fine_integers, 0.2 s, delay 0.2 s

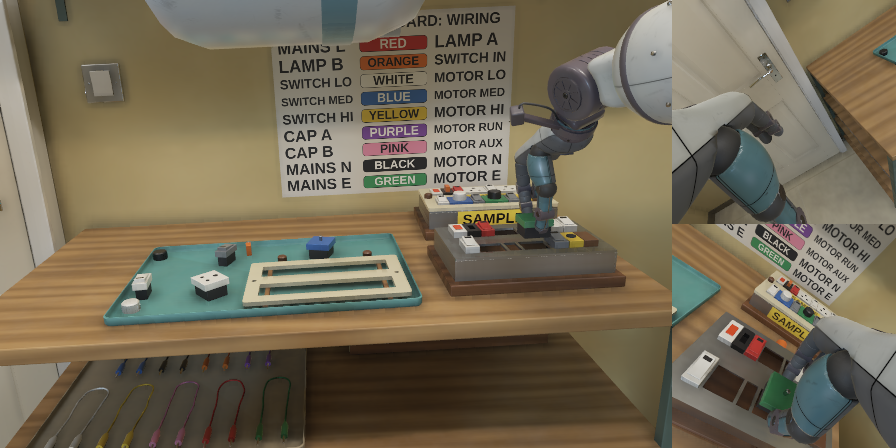R 663 -547 112, 0 -1 -100, 100 -1 0, 24, tips 21 28 153, 22 88 155, 9 56 78. L 460 575 291, 0 0 -100, -100 0 0, 119, tips 21 14 152, 30 -130 154, 6 -130 154. Base. Camera -235 -196 396, 95 -2 -30, -3 -100 -4
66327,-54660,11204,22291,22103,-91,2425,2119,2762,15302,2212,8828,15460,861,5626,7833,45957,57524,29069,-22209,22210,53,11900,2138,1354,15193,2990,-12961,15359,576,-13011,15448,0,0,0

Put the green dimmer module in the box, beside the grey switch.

66265,-54972,10104,22299,22074,-98,911,2243,4390,14988,2427,7225,15141,864,5629,7825,45965,57541,29064,-22212,22211,70,11900,2138,1354,15193,2990,-12961,15359,576,-13011,15448,-1,-1,0
